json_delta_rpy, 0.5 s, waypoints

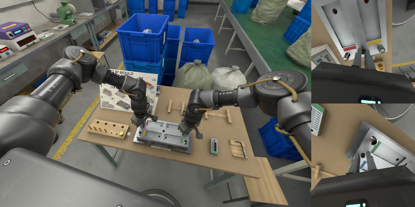R 502 -47 97, 0 -1 -100, -74 68 -1, 20. L 480 211 98, 0 0 -100, -92 39 0, 11. Base. Camera 125 23 759, 63 19 -75, 29 -96 0

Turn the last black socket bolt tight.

{"right": {"position": {"x": 1.1, "y": 0.2, "z": 0.0}, "rotation": {"roll": 0.0, "pitch": 0.2, "yaw": 18.0}}, "left": {"position": {"x": 0.1, "y": 0.2, "z": -0.2}, "rotation": {"roll": 0.1, "pitch": 0.0, "yaw": -0.2}, "grip": 0.00}}
